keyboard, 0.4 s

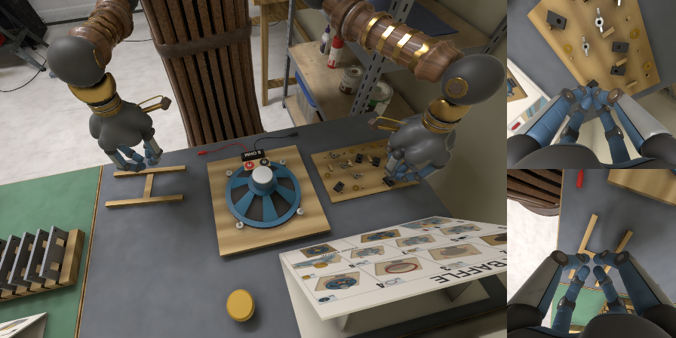R -313 518 387, 0 100 0, -30 0 -95, 17, tips 0 -18 179, 18 0 179, 0 18 178, -18 0 179. L 356 559 356, 0 100 0, -43 0 90, 1, tips 0 9 180, 11 -1 181, -1 -11 180, -13 0 180. Base. Camera 621, -3 83 56, 100 4 0

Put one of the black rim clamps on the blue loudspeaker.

L> a1 f26 x1 index 0 -1 0 middle 0 1 -1 ring 1 0 0
